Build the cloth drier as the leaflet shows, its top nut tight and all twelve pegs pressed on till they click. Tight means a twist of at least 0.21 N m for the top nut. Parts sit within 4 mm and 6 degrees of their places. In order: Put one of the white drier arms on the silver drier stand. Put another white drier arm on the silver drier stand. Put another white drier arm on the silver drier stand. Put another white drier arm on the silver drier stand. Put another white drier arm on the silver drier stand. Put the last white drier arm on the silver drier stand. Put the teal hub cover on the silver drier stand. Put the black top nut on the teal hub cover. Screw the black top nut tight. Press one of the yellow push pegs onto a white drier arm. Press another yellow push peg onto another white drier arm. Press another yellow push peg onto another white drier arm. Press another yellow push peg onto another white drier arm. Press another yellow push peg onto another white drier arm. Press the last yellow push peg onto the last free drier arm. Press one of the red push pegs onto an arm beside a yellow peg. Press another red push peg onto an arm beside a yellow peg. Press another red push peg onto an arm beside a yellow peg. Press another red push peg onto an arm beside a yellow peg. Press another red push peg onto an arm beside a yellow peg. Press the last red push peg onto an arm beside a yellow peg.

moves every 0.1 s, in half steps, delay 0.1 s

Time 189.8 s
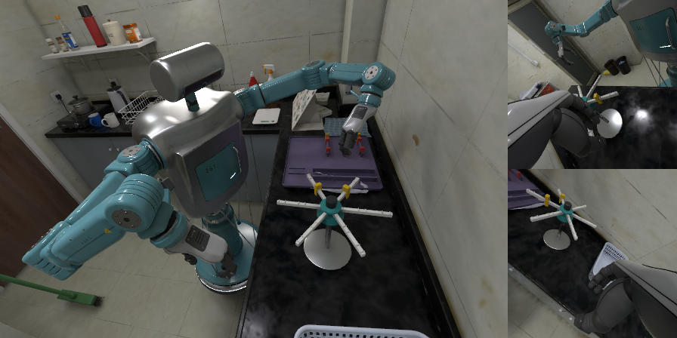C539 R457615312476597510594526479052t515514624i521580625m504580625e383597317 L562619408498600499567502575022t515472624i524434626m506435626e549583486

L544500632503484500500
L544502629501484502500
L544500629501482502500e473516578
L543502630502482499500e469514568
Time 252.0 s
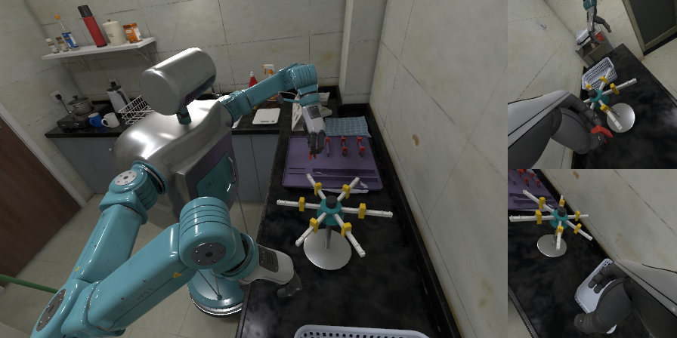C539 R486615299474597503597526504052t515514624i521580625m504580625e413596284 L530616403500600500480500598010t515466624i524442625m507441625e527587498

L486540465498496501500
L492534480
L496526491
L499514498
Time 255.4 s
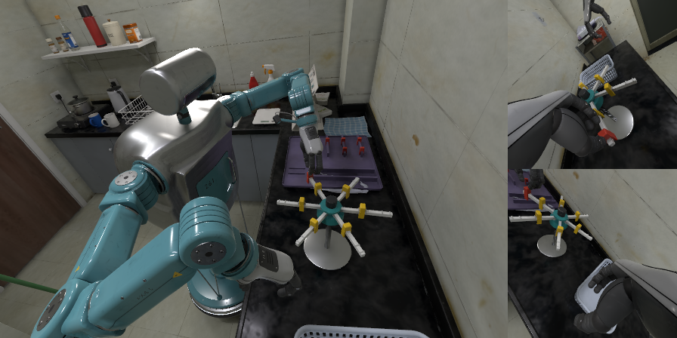C539 R486615299474597503597526504052t515514624i521580625m504580625e413596284 L528626396499600499476501597023t515472625i524434626m507434625e530590492

L544462577500462500500
L559482599500452500500
L563496608500446500500
L563500608502444499500e453508571
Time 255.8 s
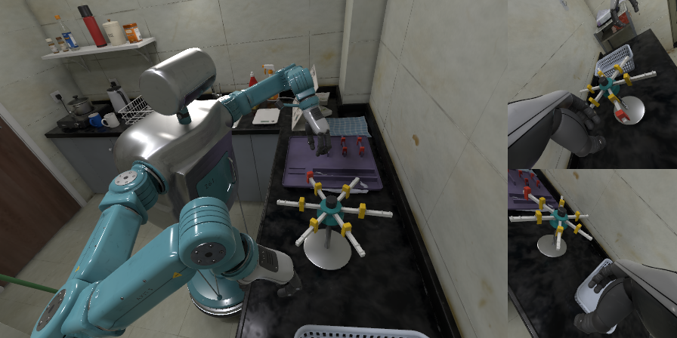C539 R486615299474597503597526504052t515514624i521580625m504580625e413596284 L537619412499600498451501587023t515472625i524434626m507434625e524589505

L562500607502444499500e453508560
L561500605502444499500e458512551
L560500601502442499500e463512541
L559500599503442501500
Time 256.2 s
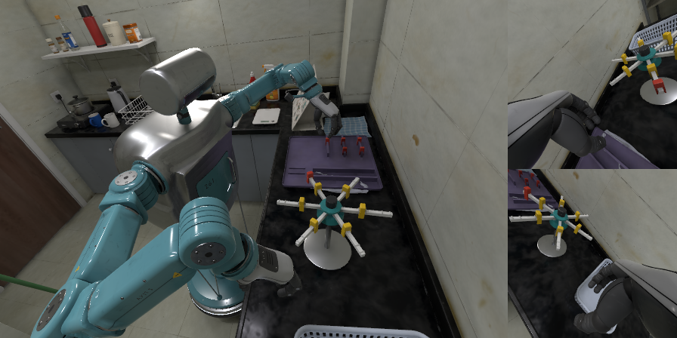C539 R486615299474597503597526504052t515514624i521580625m504580625e413597284 L550618435500600498420501560023t515472625i524434626m507434625e514591519

L558500597503444501500
L558502597502444499500
L558502597502442499500
L556500596502442499500
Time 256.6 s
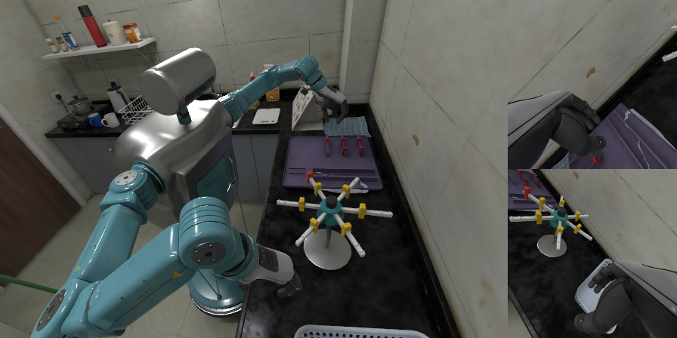C539 R486615299474597503597526504052t515514624i521580625m504580625e413597284 L563618457500600499402500521023t515472625i524434626m507434625e507594525

L558500595502442499500
L558504595502442499500
L557518594502442499500
L555534590502444499500
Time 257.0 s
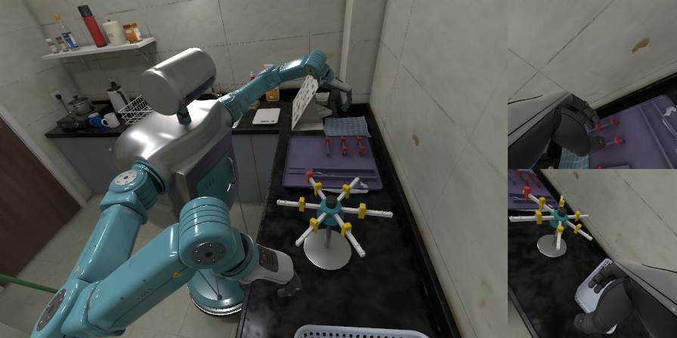C539 R486615299474597503597526504052t515514624i521580625m504580625e413597284 L575619478500600499402500478023t515472625i524434626m507434625e506595526

L551552585502444499500
L549568579502442499500
L545584570502442499500e522504485
L539596560502444499500
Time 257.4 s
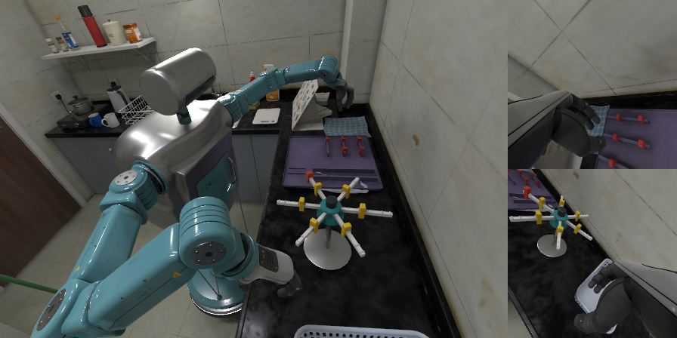C539 R486615299474597503597526504052t515514624i521580625m504580625e413597284 L586629497500600499421499439023t515472625i524434626m507434625e508596525

L533602549502446499500
L525610542502448499500
L520604529502454499500
L513594516502460499500
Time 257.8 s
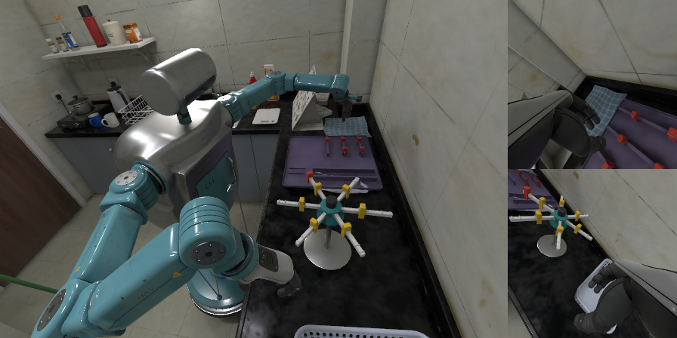C539 R486615299474597503597526504052t515514624i521580625m504580625e413597284 L593651509500600499452499412023t515472625i524434626m507434625e514599519

L507580508502468499500
L504566505502476499500
L501550504500486500500
L500536500
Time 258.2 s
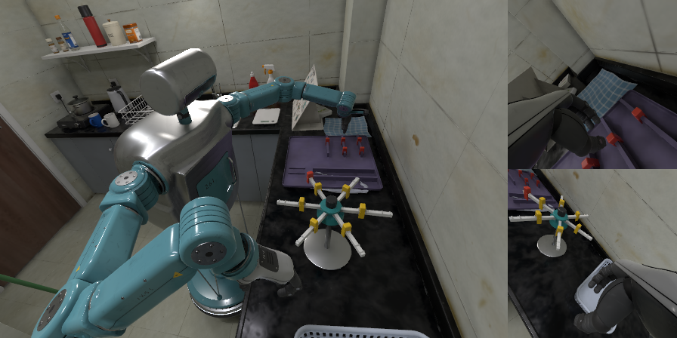C539 R486615299474597503597526504052t515514624i521580625m504580625e413597284 L595668511500600500475500403023t515472625i524434626m507434625e521605511

L500518500
hold
hold
hold
L501512497497500499500
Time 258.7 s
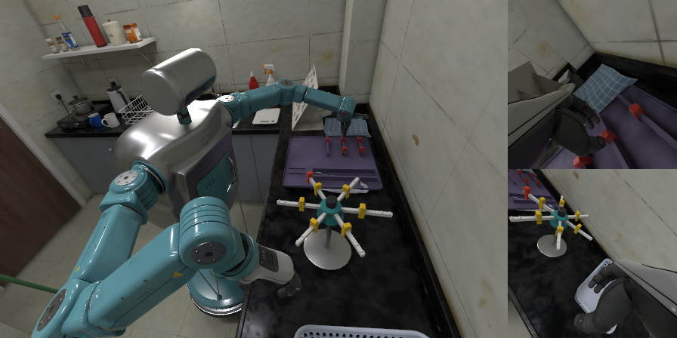C539 R486615299474597503597526504052t515514624i521580625m504580625e413597284 L595673512500600500477500403023t515472625i524434626m507434625e521606510

L501524497497502499500e503502497
L501530497e502502495
L501526497
L500520500
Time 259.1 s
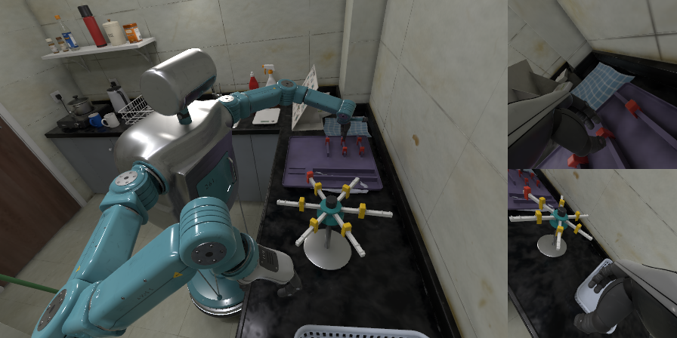C539 R486615299474597503597526504052t515514624i521580625m504580625e414597284 L595678511500600499476499403023t515472625i524434626m507434625e522607509

L501512502t500496500i500504500m500503500
Lt500494500i500506500m500505500
Lt500494500i500506500m500505500
Lt500494500i500507500m500505500
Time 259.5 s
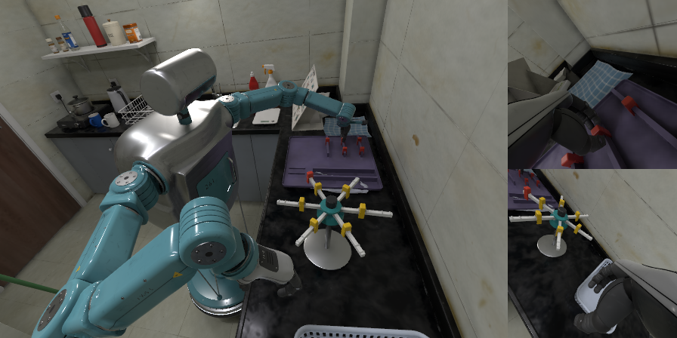C539 R486615299474597503597526504052t515514624i521580625m504580625e414597284 L595680511500600499476499403018t515470625i524437626m507436625e522608508

Lt500495500i500507500m500505500
Lt500499499i499502499m500501499
Lt501495498i499503498m500502499
Lt501491497i499503498m500502498
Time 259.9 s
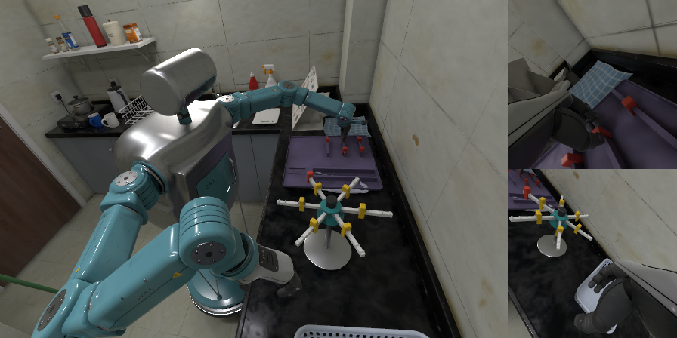C539 R486615299474597503597526504052t515514624i521580625m504580625e414597284 L595680511500600499476499403011t515467625i525442627m507440626e522608508

hold
Lt501492498i499504499
Lt501493498m499503499
hold
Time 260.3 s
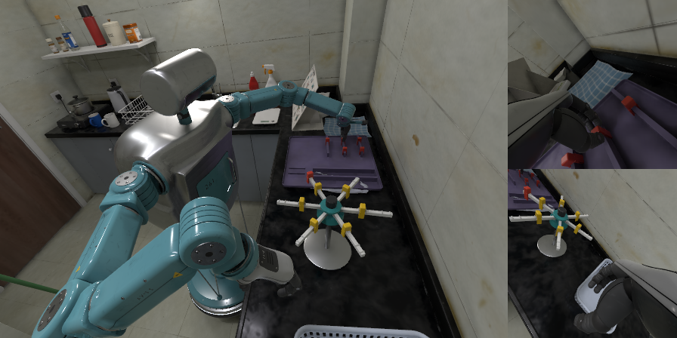C539 R486615299474597503597526504052t515514624i521580625m504580625e414597284 L595680511500600499476499403010t515466624i524441626m507440625e522608508

L500498500
L500490500
L500480500
L500468500
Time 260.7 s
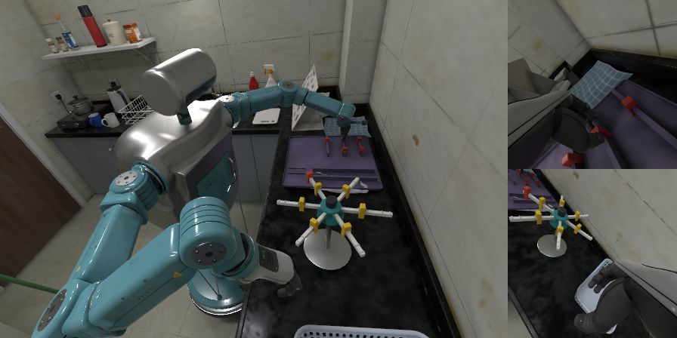C539 R486615299474597503597526504052t515514624i521580625m504580625e414597284 L595679511500600499476499403010t515466624i524441626m506440625e522608508

L500456500
L499434498498506501500
L500414494498512501500
L500396485500518500500
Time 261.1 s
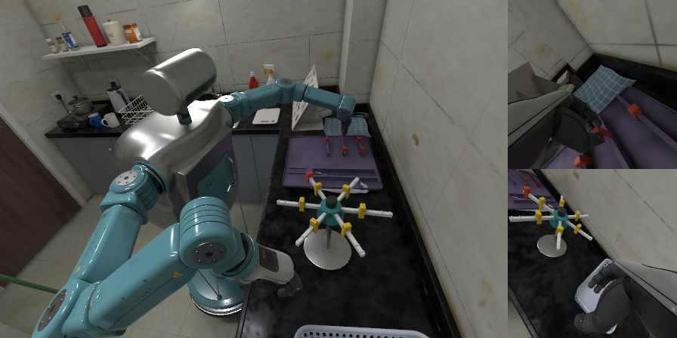C539 R486615299474597503597526504052t515514624i521580625m504580625e414597284 L595669511500600498475498403010t515466624i524441626m506440625e521604511

L501384476500522500500
L505382464501526502500e495464504
L508386456501528502500e502462495
L515392440500528500500
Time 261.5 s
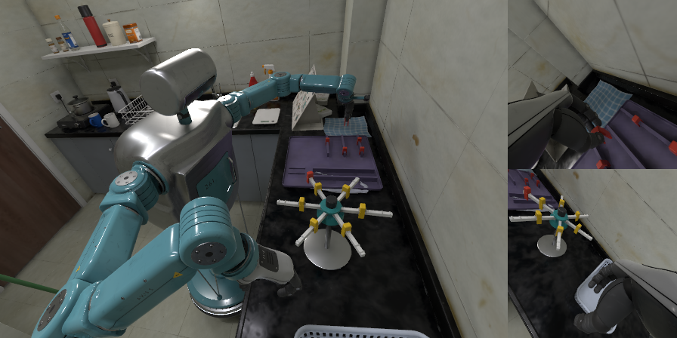C539 R486615299474597503597526504052t515514624i521580625m504580625e413597284 L595645506500600498460498409010t515466624i524441626m506440625e518598514

L522400431500528500500
L532410418502530499500
L538426407502532499500
L543446397500532500500
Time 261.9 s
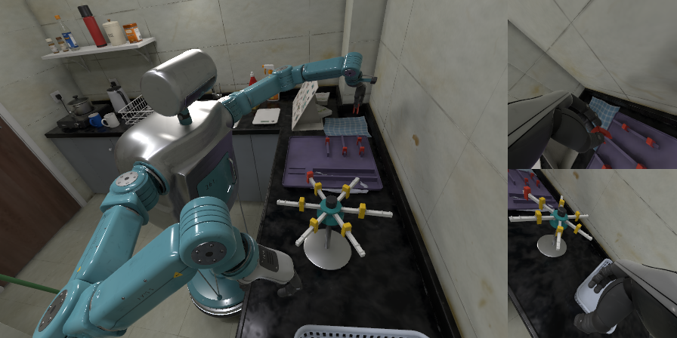C539 R486615299474597503597526504052t515514624i521580625m504580625e414597284 L601621489500600499438499421010t515466624i524441626m506440625e525589504

L543462388500530500500
L532480382500530500500
L516494377502532499500e519486434
L492500378501532497500e512488454
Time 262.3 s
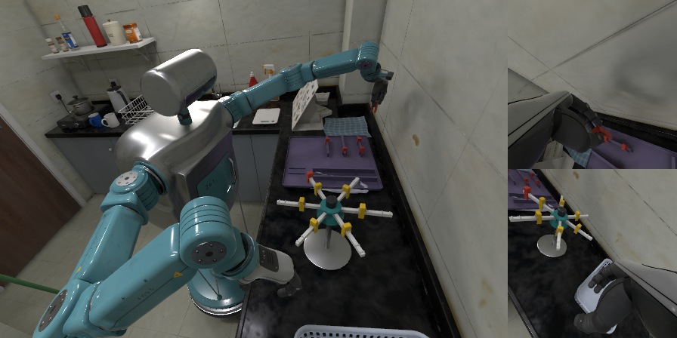C539 R486615299474597503596526504052t515514624i521580625m504580625e414597284 L609614464499600499422499438010t515466624i524441626m506440625e531585487

L473500379499530498500
L458502385500528500500
L454500391500526500500
L458500405500524500500
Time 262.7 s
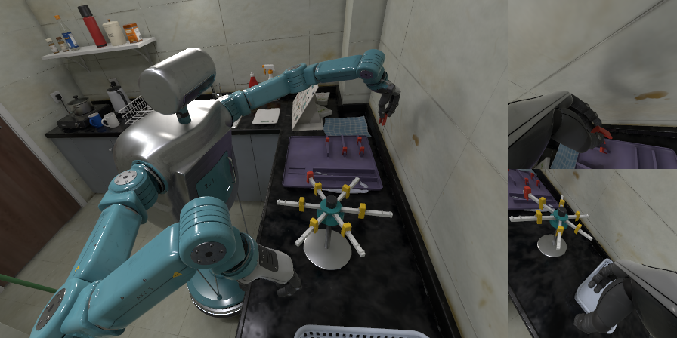C539 R486615299474596503596526504052t515514624i521580625m504580625e413596284 L604614441500600500411500455010t515466624i524441626m506440625e532584482

L464500422498518501500e504496473
L479500452498510501500t500493498e501492482
hold
hold
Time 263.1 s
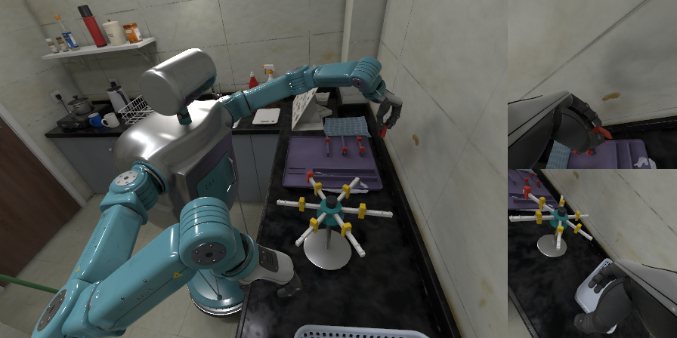C539 R486615299474597503597526504052t515514624i521580625m504580625e413597284 L596614424500600500406500467009t515465624i524442626m506440625e533583476

hold
hold
hold
B499502496
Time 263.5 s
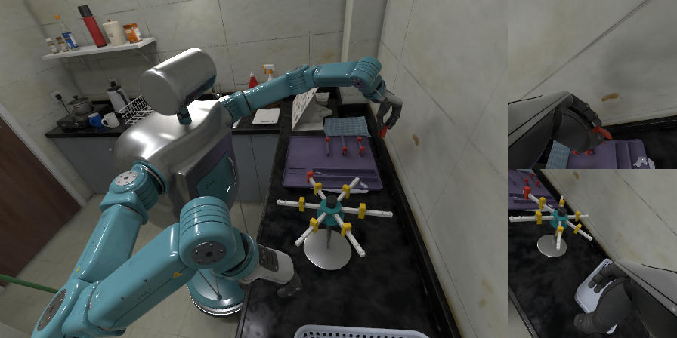C539 R486615299474597503597526504052t515514624i521580625m504580625e413597284 L596614425500600500406500467010t514466624i524441626m506440625e533583476

B497505486
B495509473
B493514459
B490519448
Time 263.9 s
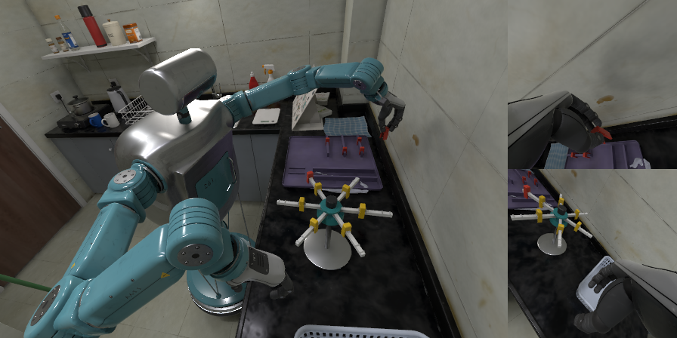C539 R480615298474597504597526500052t515514624i521580625m504580625e407597287 L596614419500600500404500471010t514466624i524441626m506440625e535583473

B489522439
B488523433
B488524430
B488525430
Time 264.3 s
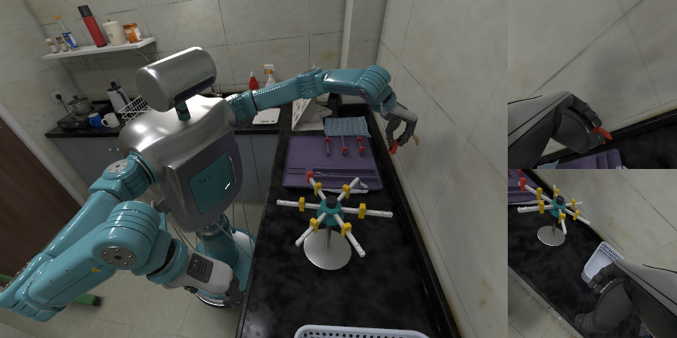C539 R457615298475597509595526482052t515514624i521580625m504580625e383597300 L593614396500600500401500489010t514466624i524441626m506440625e542583460

B488524433
B489521440
B491517449
B493513460
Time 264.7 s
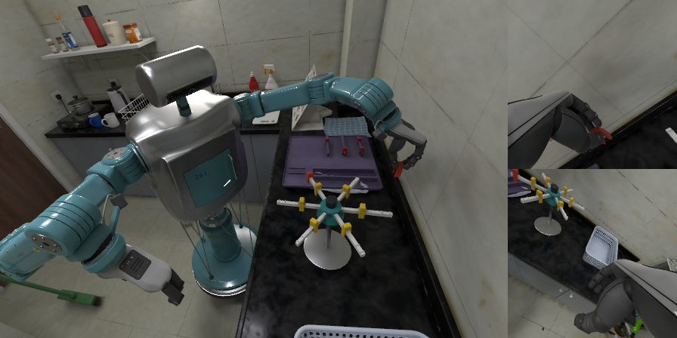C539 R430615304478597513589526463052t515514624i521580625m504580625e358597321 L584614371500600500400500510010t514466624i524441626m506440625e548583444

B495509473
L500500500 B498505487
hold
hold
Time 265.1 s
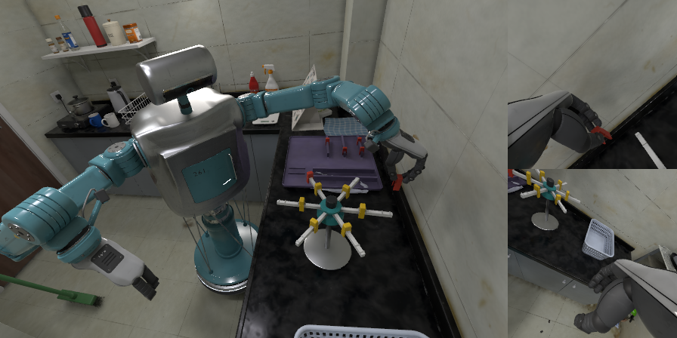C539 R419615307479597515586526455052t515514624i521580625m504580625e349597331 L578614361500600500402500519010t514466624i524441626m506440625e549583437

hold
hold
hold
hold
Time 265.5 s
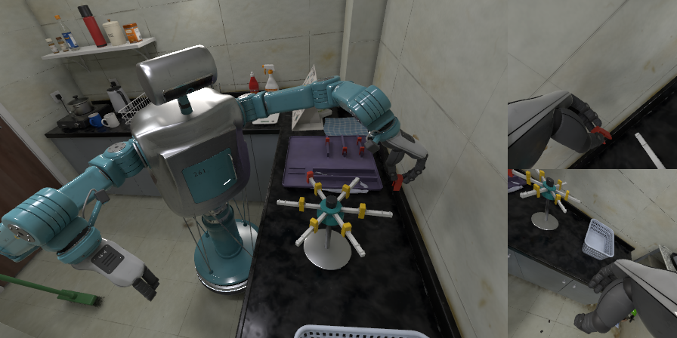C539 R420615307479597515586526455052t515514624i521580625m504580625e350597330 L578614361500600500402500519010t514466624i524441626m506440625e549583437

L485500483500502500500
L472502468500504500500
L465514460500510500500
L468528462500514500500
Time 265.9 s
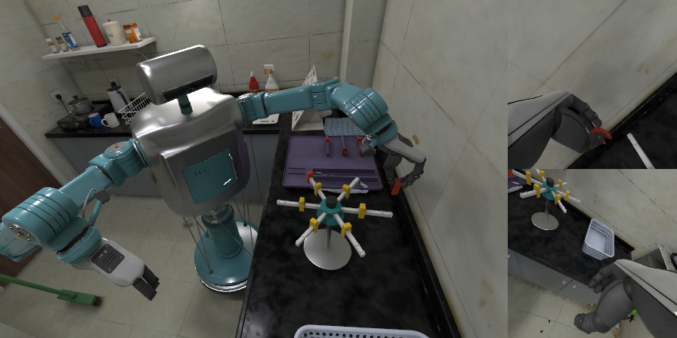C539 R420615307479597516586526455052t515514624i521580625m504580625e350597330 L573615355500600500403500522010t514466624i524441626m506440625e547584433

L475536473500512500500
L487536485500508500500
L493530492
L497522498
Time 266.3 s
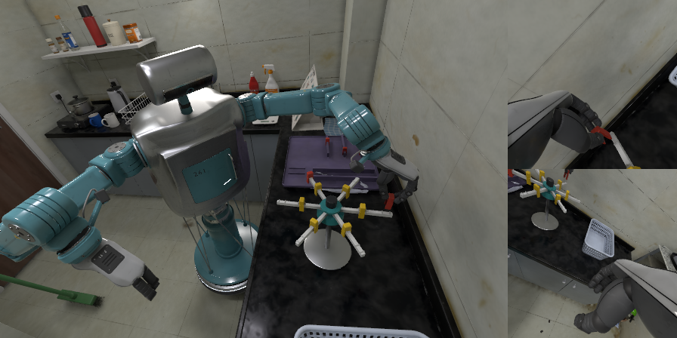C539 R420615307479597515586526455052t515514624i521580625m504580625e350597330 L570622351500600500404500529010t514466624i524441626m506440625e547586431

L500512500
L500504500
L500500500
hold
L500502500t502492498i499506498
L500506500496496499500t502487496i498508497m500506498
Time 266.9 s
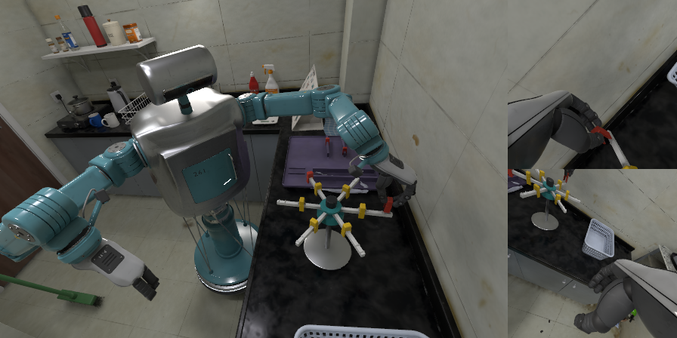C539 R420615307479597515586526455052t515514624i521580625m504580625e350597330 L570624351500600500404500529010t514466624i524441626m506440625e547588431

L500510497491492498500t502485495i498509496m500507497
L500516497493492499500t502484495i498509497
L500520500
L500522500
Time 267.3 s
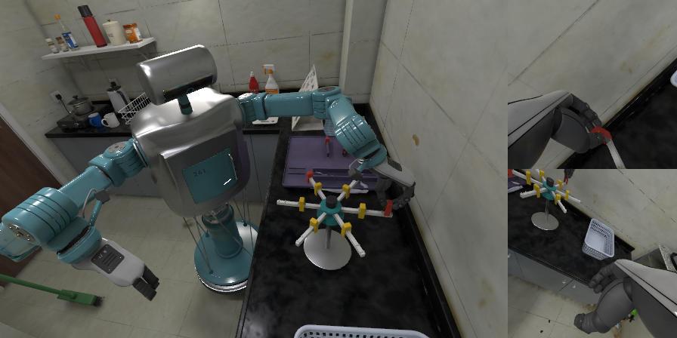C539 R420615307479597516586526455052t515514624i521580625m504580625e350597330 L570627351500600496403501524009t514465624i524442625m506441625e548589432

L500520500e502504504
L500520500e502504504
L500518500e502504501
L500516500
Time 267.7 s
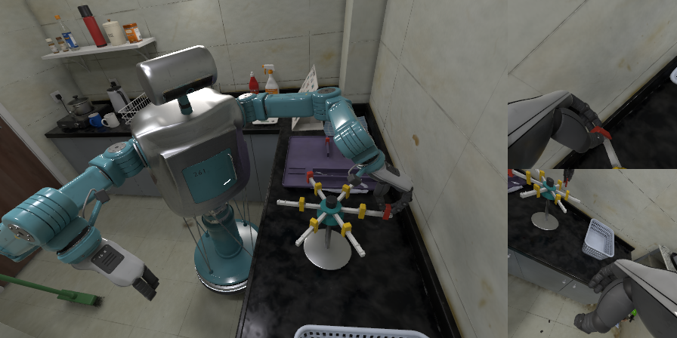C539 R420615307479597515586526455052t515514624i521580625m504580625e350597330 L570631350500600496403501524009t514465624i524442626m506441625e548591432

L502518501
L502520501
L500518500
hold
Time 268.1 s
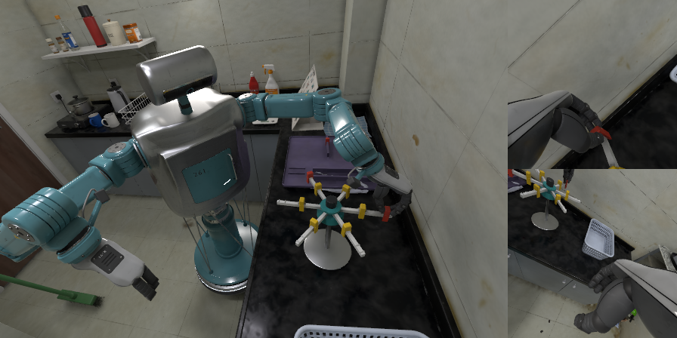C539 R420615307479597515586526455052t515514624i521580625m504580625e350597330 L570633350500600495403501524009t514465624i524442626m506441625e549592432

hold
hold
L502506501t501492498i499505499m500503499
L502500501t501500500i500500501m500500501
L500498500t500501500i500499500m500499500
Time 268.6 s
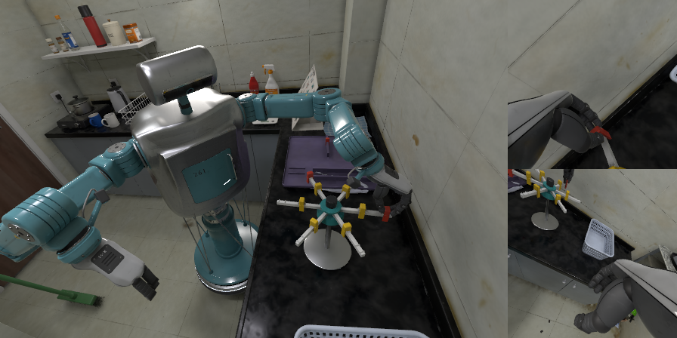C539 R420615307479597515586526455052t515514624i521580625m504580625e350597330 L570633351500600495403501524009t514466624i524442626m506441625e549592432

L500498500t500501500i500498500m500498500
L500496500t500502499i500498499m500498499
L500490500t500502500i500497500m500497500
L500482500t500505500i500494500m500495500
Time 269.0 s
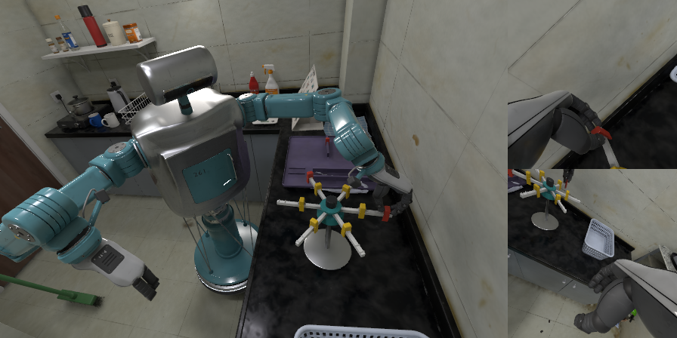C539 R420615307479597516586526455052t515514624i521580625m504580625e350597330 L570632351500600496403501524014t514468624i524440626m506439625e548591432

L500476500m500496500
L500474500t501503500i500497499m500498500
L502472504500502500500
L505460529500506500500t501500500
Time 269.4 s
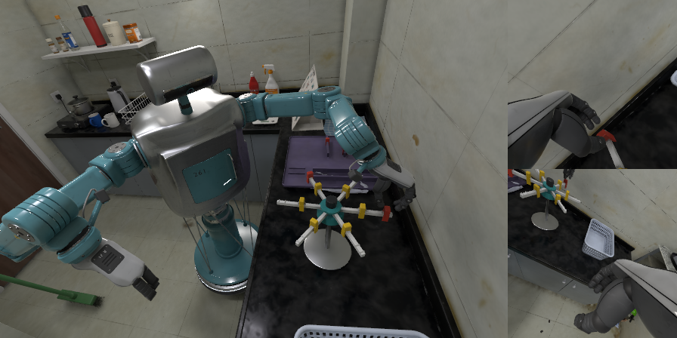C539 R420615307479597515586526455052t515514624i521580625m504580625e350597330 L570627351500600496403501524023t515472624i524435625m507435625e548590432

L509450560500514500500
L514464592500522500500e534488603
L518486616502528501500
L520498627502532501500
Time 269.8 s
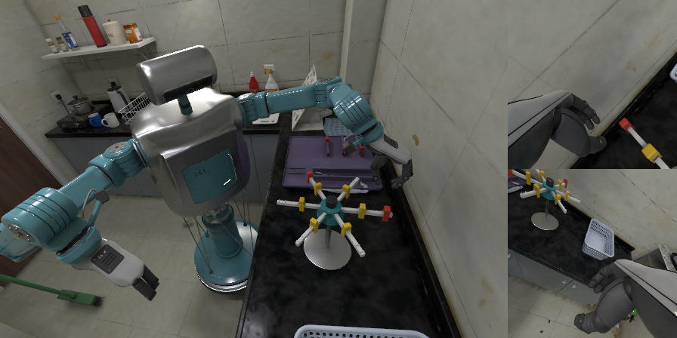C539 R420615307479597516586526455052t515514624i521580625m504580625e350597330 L572619366500600496407502536023t515472624i524435625m507435625e553587445

L519500632502534501500
L519500632503536500500
L520500633503538500500
L522502631502538501500
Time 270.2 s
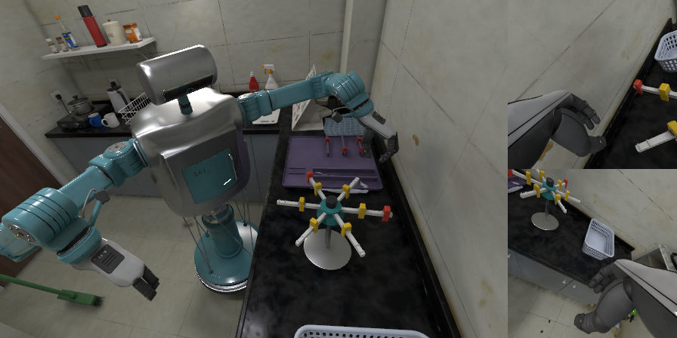C539 R420615307479597516586526455052t515514624i521580625m504580625e350597330 L576618394500600497419502559023t515472624i524435625m507435625e555592476

L520502630503538502500
L520502630503538502500
L520500630502538501500
L520504630501540498500e446528582
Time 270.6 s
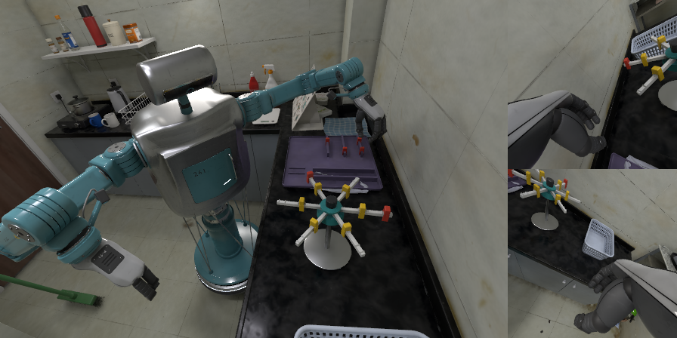C539 R420615307479597516586526455052t515514624i521580625m504580625e350597330 L580619422499600498439501579023t515472624i524435625m507435625e546597503

L520512630501540498500e449534565
L520524627502540501500e453530550
L519538624503540500500
L519550619503538500500
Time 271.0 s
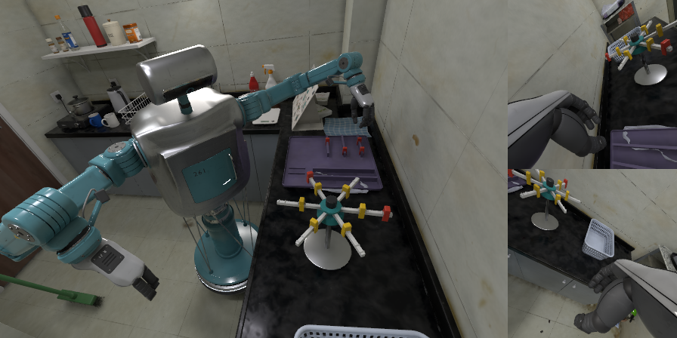C539 R420615307479597516586526455052t515514624i521580625m504580625e350597331 L584622450499600498465501594023t515472624i524435625m507435625e534604519

L516562612503538500500
L515576604503538500500
L514588595501536498500
Re500498500 L513596581501534498500e497518500
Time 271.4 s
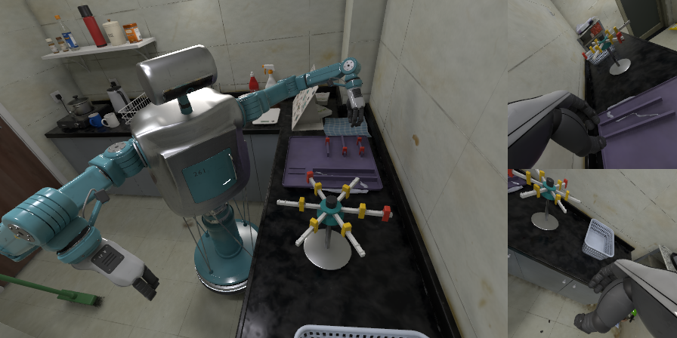C539 R420615307479597516586526455052t515514624i521580625m504580625e350597331 L588639476499600499496501600023t515472624i524435625m507435625e527608525

L511600567502532497500e506520492
L509598550502530497500
L506590535501524498500
L504576521501520498500
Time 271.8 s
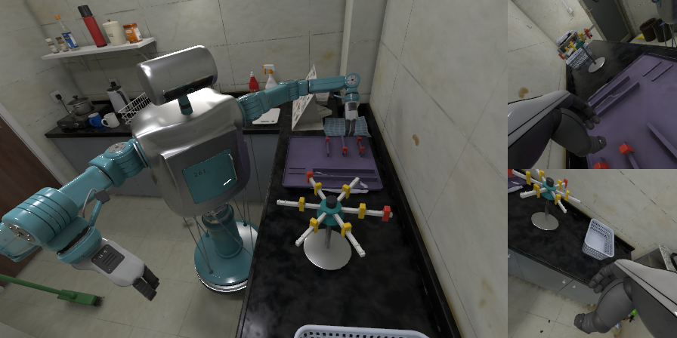C539 R420615307479597515586526455052t515514624i521580625m504580625e350597330 L590658487500600499515501599023t515472624i524435625m507435625e528611524

L501564511501516498500
L501550506
L500536503
L500518500
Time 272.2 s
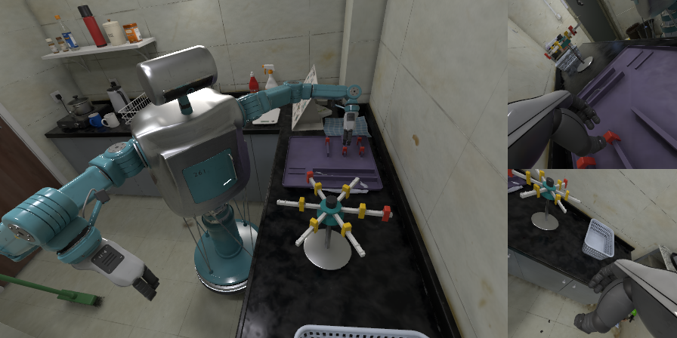C539 R420615307479597515586526455052t515514624i521580625m504580625e350596331 L590671490500600500524500597023t515472624i524435625m507435625e531612521

hold
L500500500
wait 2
L500500500500502500500
L500508500
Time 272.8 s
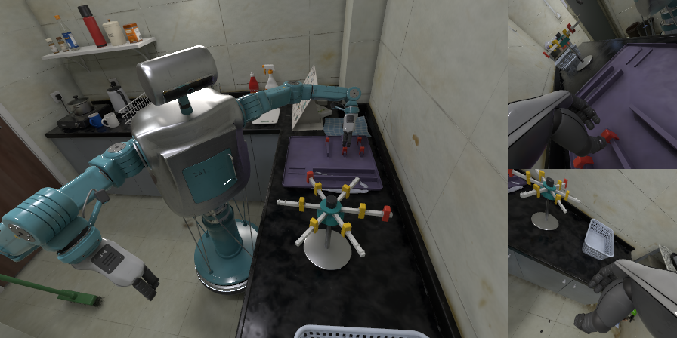C539 R420615307479597515586526455052t515514624i521580625m504580625e350597330 L590672490500600500524500597023t515472624i524435625m507435625e531612520

L499522502498500499500
L498528503
L499528502497500500500
L500524500
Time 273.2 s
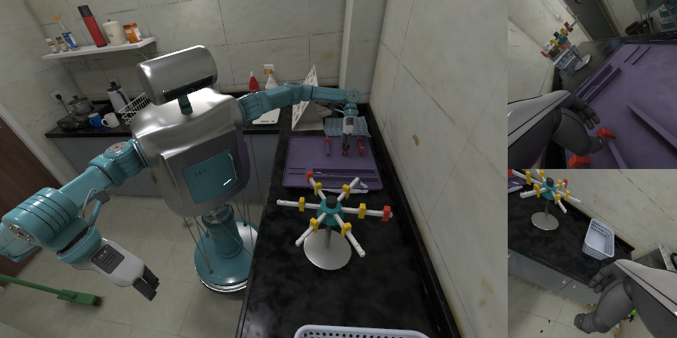C539 R420615307479597516586526455052t515514624i521580625m504580625e350597330 L590676490501600499525501597023t515472624i524435625m507435625e531613520

L500516500
L500508500
hold
hold
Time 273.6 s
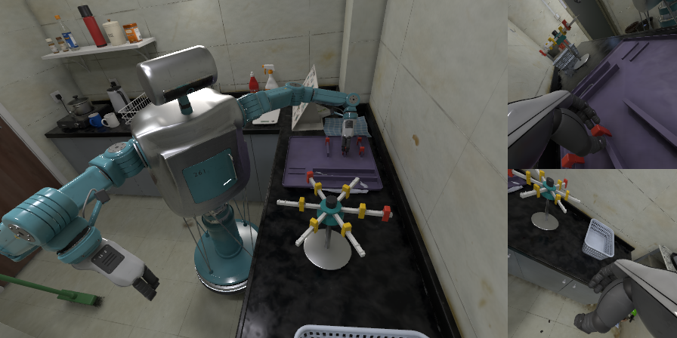C539 R420615307479597515586526455052t515514624i521580625m504580625e350597330 L590680490500600498525502597023t515472624i524435625m507435625e532614519

Lt500497500i500501500m500502500
Lt500495500i500504500m500504500
Lt500495500
Lt500495500i500504500m500504500
Lt500495500i500504500m500504500
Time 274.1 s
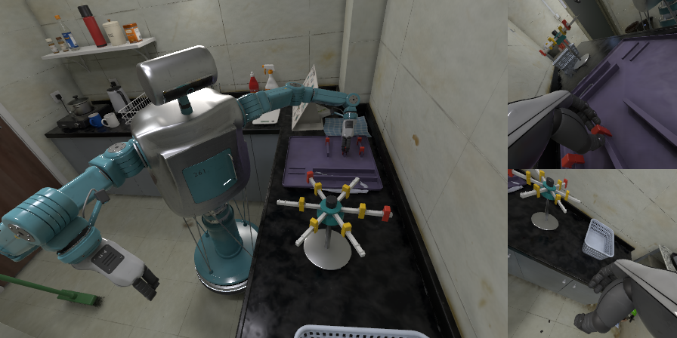C539 R420615307479597515586526455052t515514624i521580625m504580625e350597330 L590680490500600498525502597015t515468624i524438625m506438625e532614519

Lt500495500i500504500m500504500
Lt500499499i500500501m500499500
Lt500495498i499501499m500501499
Lt501493498i499502499m500502499
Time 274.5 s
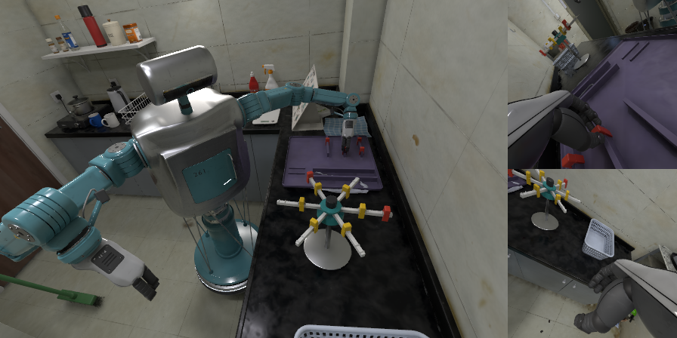C539 R420615307479597515586526455052t515514624i521580625m504580625e350597331 L590680490500600498525502597012t515466625i524439626m507439625e532614519

hold
Li500503499m500504499
L500490500t500494498
L500480500
